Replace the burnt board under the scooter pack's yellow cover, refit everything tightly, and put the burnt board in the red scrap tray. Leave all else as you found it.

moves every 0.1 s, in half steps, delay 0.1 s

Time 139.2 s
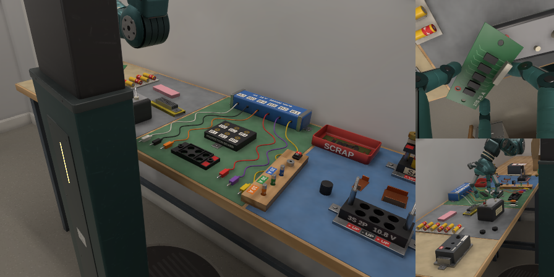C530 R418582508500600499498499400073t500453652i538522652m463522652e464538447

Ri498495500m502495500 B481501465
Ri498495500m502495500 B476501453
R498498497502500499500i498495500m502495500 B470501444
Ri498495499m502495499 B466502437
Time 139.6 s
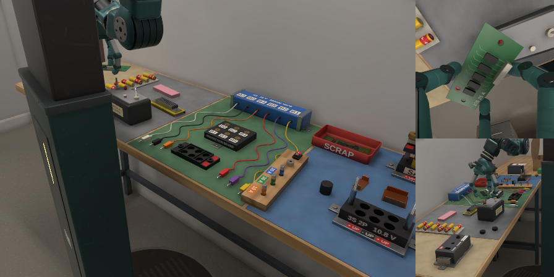C530 R421582507500600499488499401073t500453652i538522653m462522652e461538442

R500500500i498495499m502495499 B462502428
Ri498495499m502495499 B459503423
Ri498495499m502495499 B457503420
R500500500i498495500m502495500 B456504417
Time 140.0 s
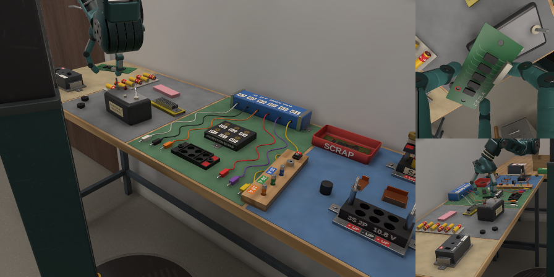C530 R426582504500600499467500405073t500453652i538522652m463522652e453538433

Ri498495500m502495500 B456504418
Ri498495500m502495500 B457503420
Ri498495499m502495499 B459503426
Ri498495499m502495499 B462503429
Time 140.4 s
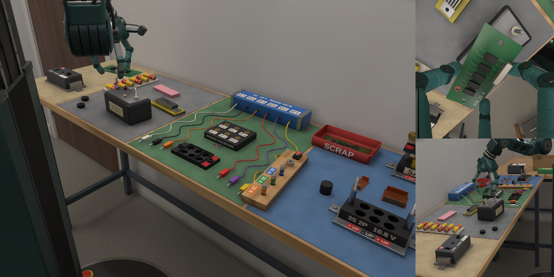C530 R431582500500600500446500416073t500453652i538522653m462522652e440538424

Ri498495499m502495499 B466503435
Ri498495499m502495499 B470502445
R500500500i498495499m502495499 B475502457
Ri498495500m502495500 B481501467
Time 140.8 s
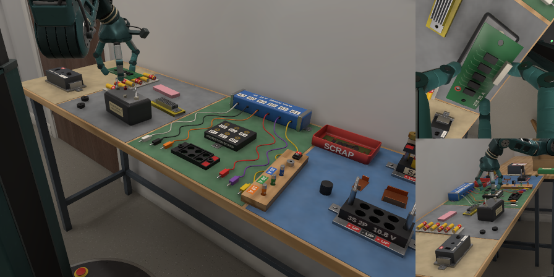C530 R434582496500600499432500427072t500453652i538522652m463522652e429538419

Ri498495500m502495500 B488501478
Ri498495500m502495500 B495501489
R503500501i498495499m502495499
Ri498495499m502495499
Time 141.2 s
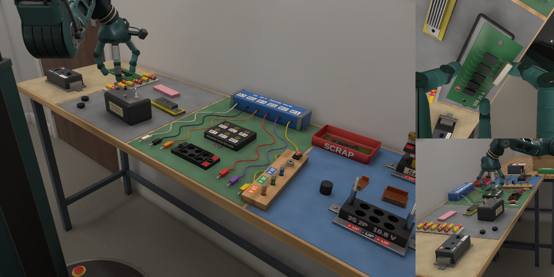C530 R434582495500600499428500430073t500453652i538522653m462522652e424538418

Ri498495499m502495499
Ri498495499m502495499
Ri498495500m502495500
Ri498495500m502495500
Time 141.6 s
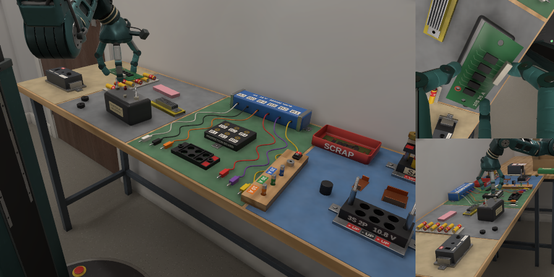C530 R434582495500600499428500430072t500453652i538522652m463522652e424538418

R500500500i498495500m502495500
Ri498495499m502495499
Ri498495499m502495499
Ri498495499m502495499
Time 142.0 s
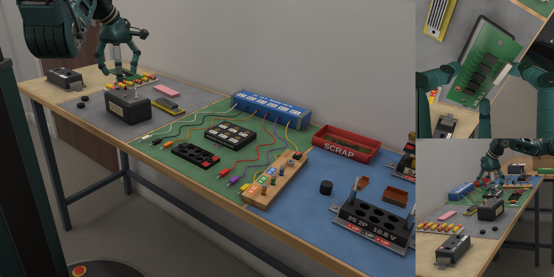C530 R434582495500600499428500430073t500453652i538522652m463522652e424538418

R500504500i498495499m502495499 B500500500
R501518502i498495499m502495499
R503528501i498495500m502495500
R503528501i498495500m502495500
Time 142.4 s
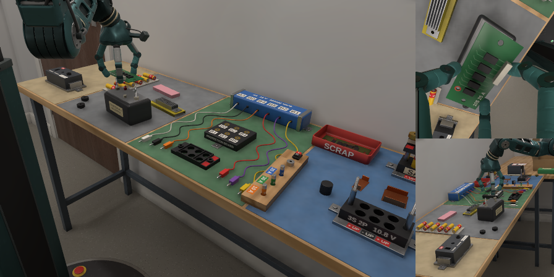C530 R434585495500600499428500430072t500453652i538522652m463522652e424538418

R500520500i498495500m502495500
Ri498495499m502495499
Ri498495499m502495499
Ri498495499m502495499
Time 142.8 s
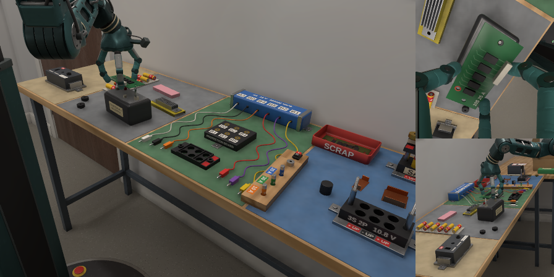C530 R434588495500600499428500430073t500453652i538522652m463522652e424539418

Ri498495499m502495499
R500500500503500501500i498495500m502495500
R500504500i498495500m502495500
R500506500i498495500m502495500
R500506500i498495499m502495499
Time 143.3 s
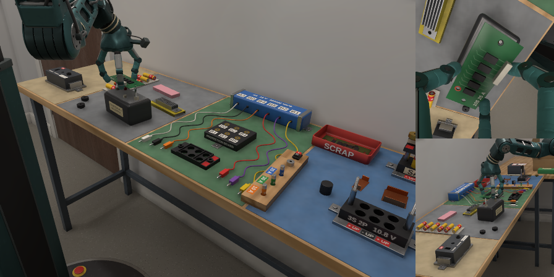C530 R434588495500600501428500430073t500453652i538522653m462522652e424539417

R500504500i498495499m502495499
Ri498495499m502495499
Ri498495499m502495499
Ri498495499m502495499
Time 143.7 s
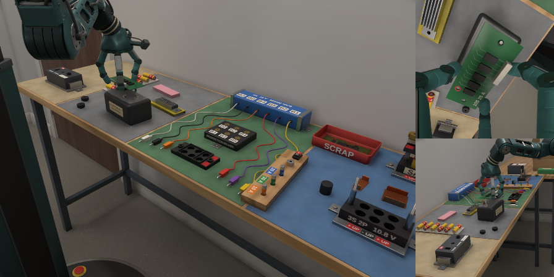C530 R434589495500600501428500430072t500453652i538522652m463522652e424539417

Ri498495500m502495500
R499504498i498495500m502495500
R500510500i498495500m502495500
R500518500i498495499m502495499
R500524500i498495499m502495499
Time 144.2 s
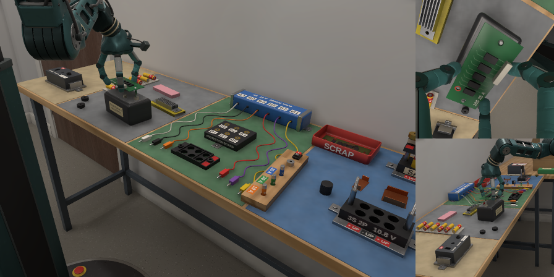C530 R434590495500600500428500430073t500453652i538522653m462522653e424539417

R502526499i498495499m502495499
R500522500i498495499m502495499
R500516500i498495500m502495500
R500512500i498495500m502495500
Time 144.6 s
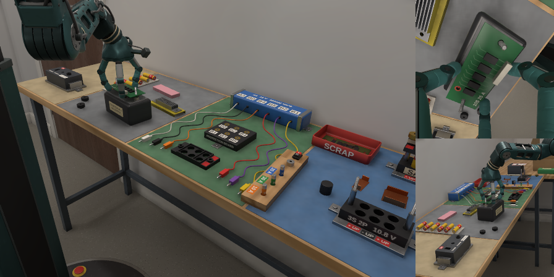C530 R434595495500600500428500430072t500453652i538522652m463522652e424539416

R500510500t500505500i499497500m501497500
Rt500501500i500499500m500499500
Rt500499500i501500500m499500500
Rt500499500i502501500m498501500
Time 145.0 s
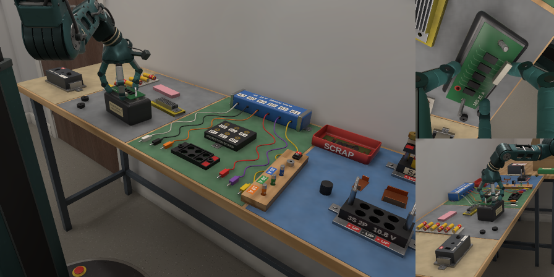C530 R434597495500600500428500430074t500452653i538522652m462522653e424539417

Rt500498500m498501500
Rt500498500i503502500m497502500
Rt500495500i508504500m492505500
Rt500497500i509505500m491505500
Ri509505501m492505500
Ri507504501m496502500
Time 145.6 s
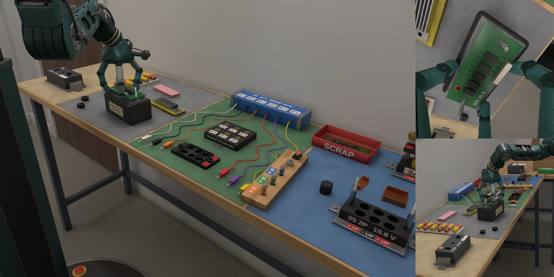C530 R434597495500600500428500430085t500447653i543525652m456525652e424539417

Ri501500500m501500500
Ri498499500
Ri497498500
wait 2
R500476500
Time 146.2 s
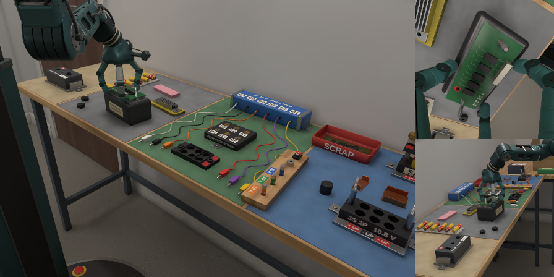C530 R434597495500600501428500430090t500447653i546527653m454527652e424539416

R503450501t500503500i498499500m502499500
R514434507t500508500i493496500m507496500
R532436515t500512500i490494500m510494500
R557458531t500512500i490494500m510494500
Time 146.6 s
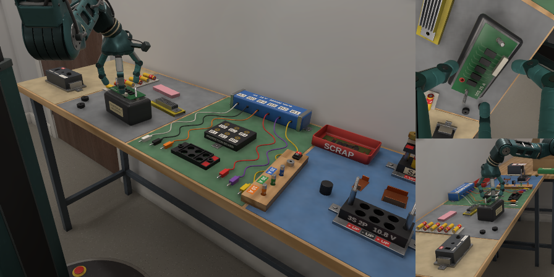C530 R435589495500600501428501430084t500450653i544525653m456525652e425539417

R580486543t500503500
R590510548t500504499i494497499m505497499
R586524546t500503500i498499500m502499500
R578540541t500501500i498499500
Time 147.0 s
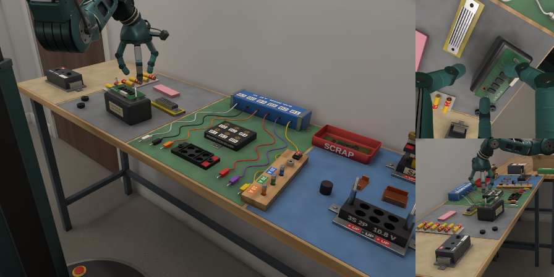C530 R450584503499600500428500430063t500460653i534520653m466520652e428537426

R564554534t500504499i494497499m505497499
R542558523t500502500i498499500m502499500
R522556512t500503500i497499500m502499500
R508546504t500505499i494497498m506497499
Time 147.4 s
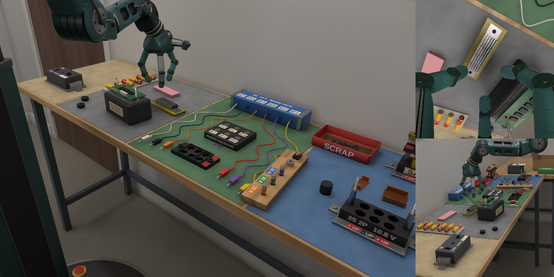C530 R463594510499600500428499430054t500464652i530517652m469518652e433533434

R503534501t500499500i501501500m500500501
R500518500t500498500
Rt500497501m497502501
hold
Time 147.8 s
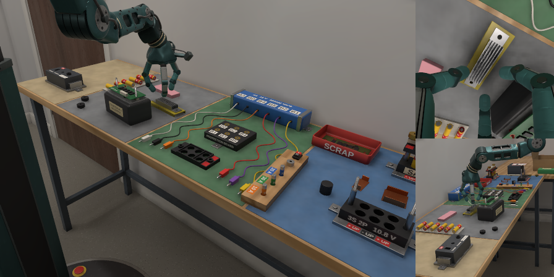C530 R464601511500600500428500430050t500466652i528516652m471517652e434533436

hold
R500516500t500501500i499499500m503498499
R498532501t500505499i494497499m507496498
R500540500t500502500i499499500m502499500
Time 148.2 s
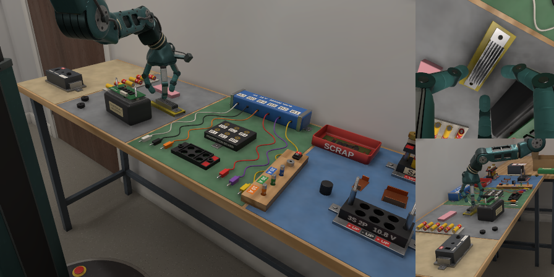C530 R464604511500600500428500430054t500464652i531518652m470517652e434533436

R500536500499500498500t500505499i495497499m505497499
R500530500t500499501i501501501m497501501
R500522500
R500512500
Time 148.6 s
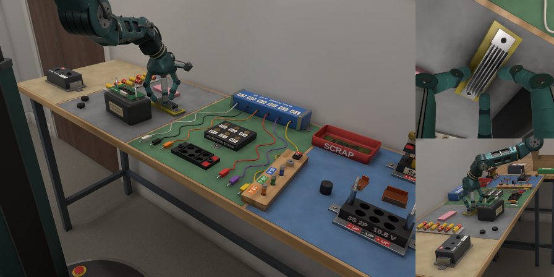C530 R464611511500600500428500430047t500467652i528516652m473516652e435532438

Rt500499500
R500500500
Rt500504500i497498500m503499500
Rt500510500i492495500m507496500
Rt500507500i495497500m505497500
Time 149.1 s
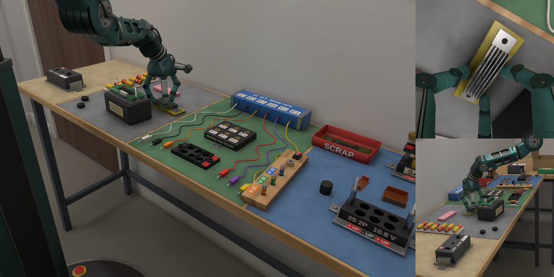C530 R464612511500600500428500430050t500467653i529516653m471517653e435531439

Rt500505498i494496498m506496498
Rt500505497i493496496m507496497
Ri493496497
Rt500507498i494496498
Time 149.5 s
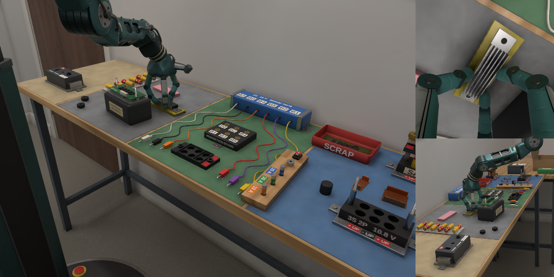C530 R464612511500600500428500430037t500472652i523513652m477513652e435531439

Ri496497499m504498499
Ri497497499
hold
R500498500i497497499m503497499
R500490500i497497499m502497499
R500480500i497496499m502497499
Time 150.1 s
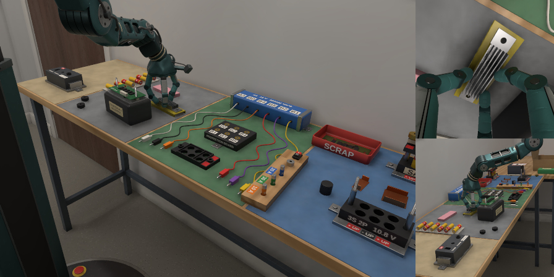C530 R464612511501600500428500430035t500472653i521512652m479512651e435531439

R500472500i497496499m502496499
R500468500i498496499m502496499
R500476500i498496499m502496499
Ri498495499m502496499
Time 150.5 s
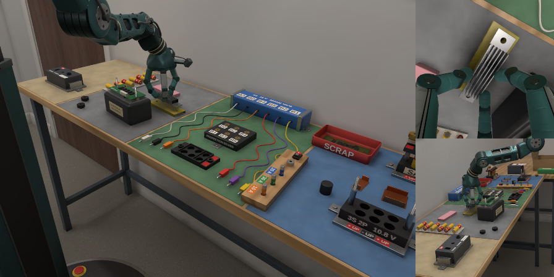C530 R464606511501600500428501430035t500472653i521512652m479512651e434532437

Ri498495499m501496499
Ri498495499m501496500
R500496500i498495499m501496500
R497476499i498495498m501495499
R493452497i499495499m501495499
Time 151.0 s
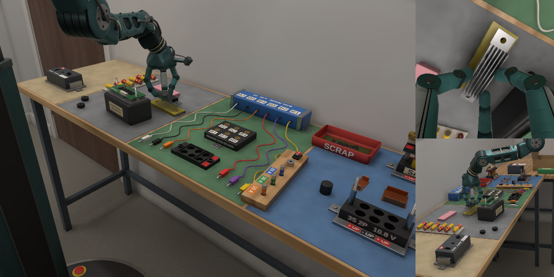C530 R464605511500600500428500430035t500472653i521512652m478513652e434532437

R484430491499500498500i499495499m501495499
R471420486i499495499m501495499
R453424476i498495499m501495499
R438436469497500499500i498495499m501495499
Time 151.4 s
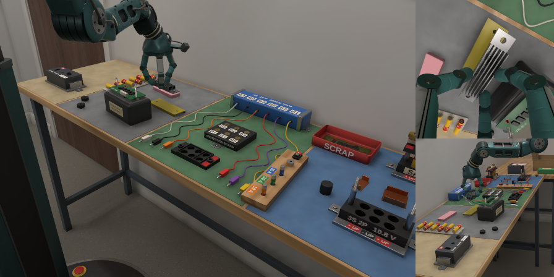C530 R461593510501600500428501430035t500472653i521512652m479512652e432534433

R424454462i498495499m501495499
R418470461499500498500i498495499m501495499
R424486462i498495499m501495499
R434494467497502499500i498495499m501495499
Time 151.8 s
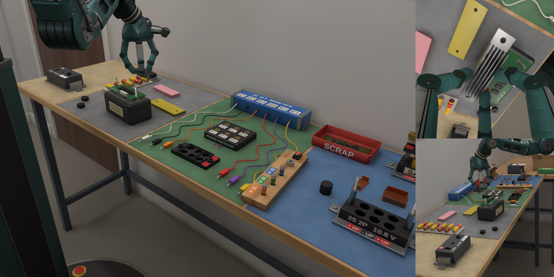C530 R447582502502600499428501430035t500472653i521512652m479512652e427537426

R449504474i498495498m501495499
R464512483i498495498m501495499
R480516492i498495498m501495499
R491516497i499495499m501495499
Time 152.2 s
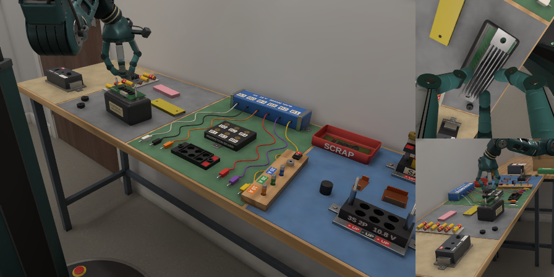C530 R436583497503600498428501431035t500472653i521512652m479512652e424538421

R496512498i499495499m501495499
Ri499495499m501495499
Ri498495499m501495499
Ri498495499m501495499
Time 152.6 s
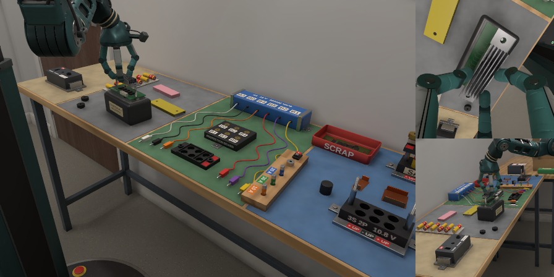C530 R434585496502600498428501431035t500472653i521512652m479512652e424538420

Ri498495499m501495499
R503502501i498495499m501495499
R503502501501500502500i498495499m501495499
R500504500i498495498m501495499
R500504500i498495498m501495499
R500504500i498495498m501495499
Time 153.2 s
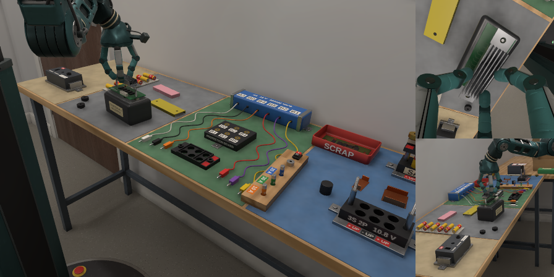C530 R435586496502600499428500431035t500472653i521512652m479512652e424538420

Ri499495499m501495499
Ri499495499m501495499
Ri499495499m501495499
R500502500i498495499m501495499
R499510498i498495499m501495499
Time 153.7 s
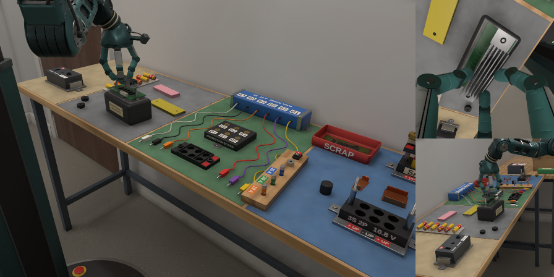C530 R435586496502600499428500431035t500472653i521512652m479512652e424538420

R499518498i498495499m501495499
R500524500i498495499m501495499
R500522500i498495499m501495499
R500518500i498495499m501495499
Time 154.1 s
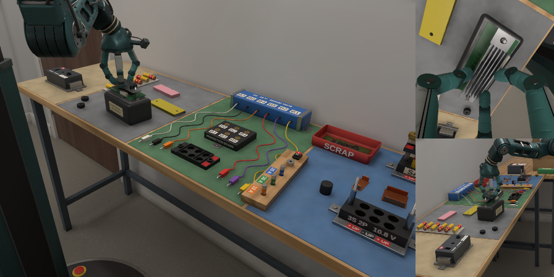C530 R435590496502600499428500431035t500472653i521512652m479512652e424538419

R500514500t500506498i499496499m501496499
R500508500t500502500i500499500m500499500
Rt500499500i501500500m499500500
Rt500499500i502501501m499501500
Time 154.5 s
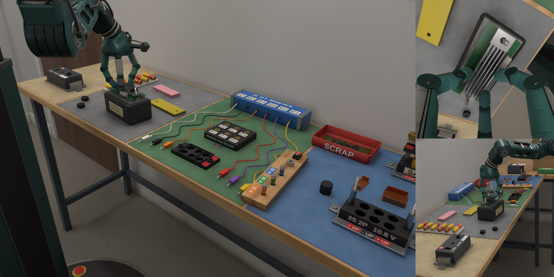C530 R435592496502600499428500431036t500471653i521512652m478513652e424538419

Rt500499500m498501500
Rt500498500i503502501m497502500
Rt500495499i508505501m494503500
Rt500495499i510506501
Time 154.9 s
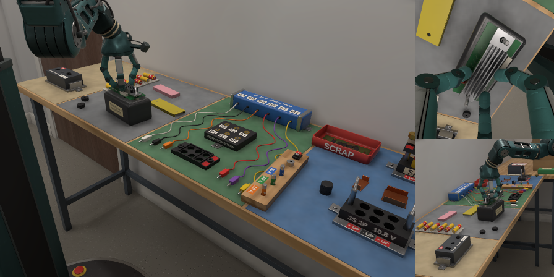C530 R435592496502600498428500431039t500469653i521512652m477514652e424538419

Rt500498499i511507501m496502500
Rt500501500i510506501
Ri509505501
Rm499501500
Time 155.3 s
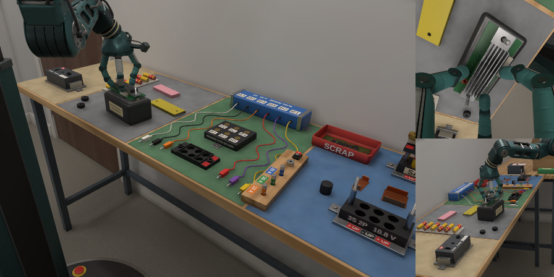C530 R434592497502600499428500431051t500466652i530517651m471516652e424538419

Ri506503502
Ri504502502
hold
Ri502501502
R501500497t500496500i505503501m496502500
R501482497t500490500i510506501m492505500
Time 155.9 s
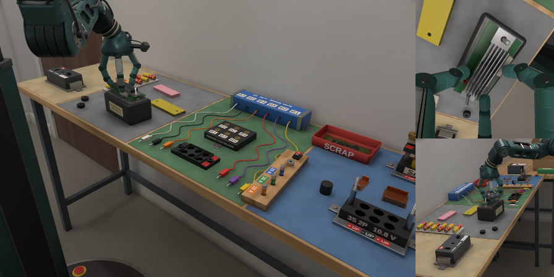C530 R435592497502600499428500431054t500466652i533519652m471517652e424538419

R506460501t500485500i516510500m487507500
R529454512i509505499
R556464522i502501499
R578484530
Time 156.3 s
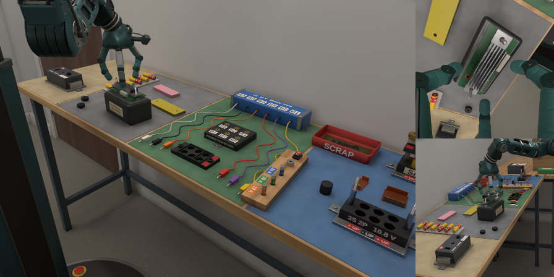C530 R437586497502600499428501431081t500453652i545526653m460523652e425538420

R587504536501500502500
R589524536i498499500
R583538533
R568554526
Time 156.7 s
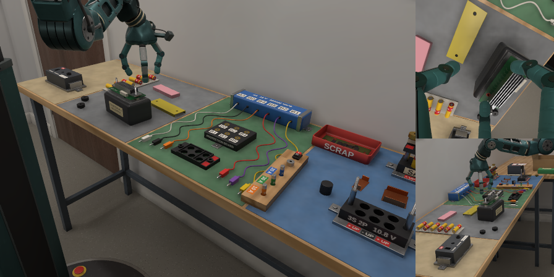C530 R453586504501600499428500431082t500451652i544525652m458525652e429536428

R549564520503498501500
R529564512
R515556504
R506544501
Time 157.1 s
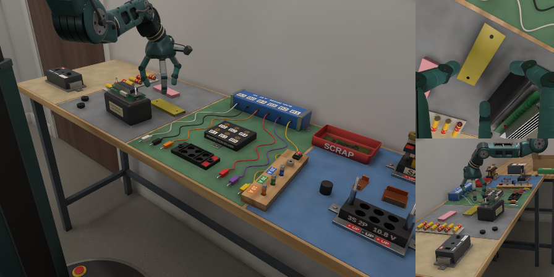C530 R464598508500600499428499430082t500451652i543525652m457525652e434534433

R502534499
R500518500
hold
hold
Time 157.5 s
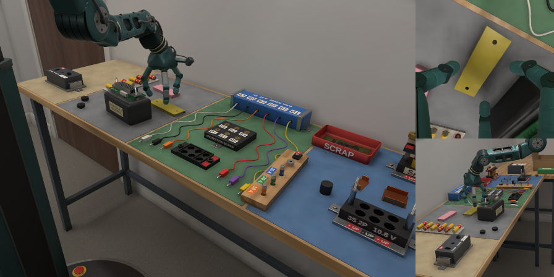C530 R465605508500600500428500430082t500451652i543525652m457525652e434533435

hold
R498516501t500502500i498499500m502499500
R499532503t500506499i493496499m507496499
R499540503t500502500i498499500m502499500
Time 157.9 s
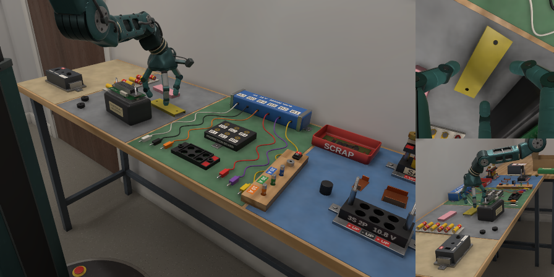C530 R465607509500600500428500430080t500452652i542524652m458524652e434533435

R501536502
R500530500
R500522500
R499512498i501501500
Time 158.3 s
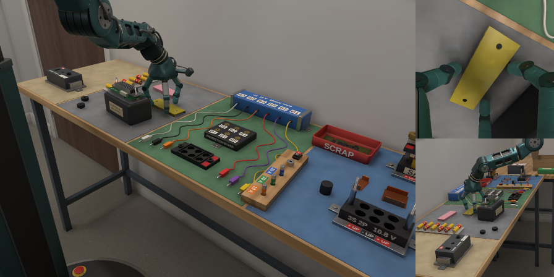C530 R465614509500600500428500430076t500453652i540523652m460523652e435532438

R499504498
hold
Rt500503500i498499500m502499500
Rt500508500i493496500m507496500
Rt500508500
